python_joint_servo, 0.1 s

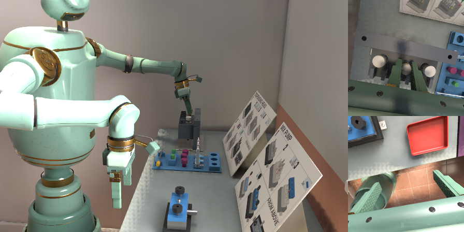R joints 37 85 -41 116 112 -100 60, 367 -436 955, 0 0 -100, 0 -100 0, 110. L joints 53 67 -51 102 92 -91 57, 506 403 946, 30 0 -95, -1 -100 0, 18. Torso joints 351. Base. Camera 562 -1246 1404, -8 96 -28, 100 9 2
right.servo_j([0.649, 1.475, -0.708, 2.020, 1.963, -1.754, 1.053])
right.gripper.move(0.110)
left.servo_j([0.922, 1.163, -0.883, 1.777, 1.612, -1.590, 0.990])
left.gripper.move(0.018)
torso.move(0.351)
base.move(0.000, 0.000, 0.000)

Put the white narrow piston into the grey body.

left.servo_j([0.881, 1.152, -0.890, 1.763, 1.558, -1.531, 0.969])
left.gripper.move(0.000)
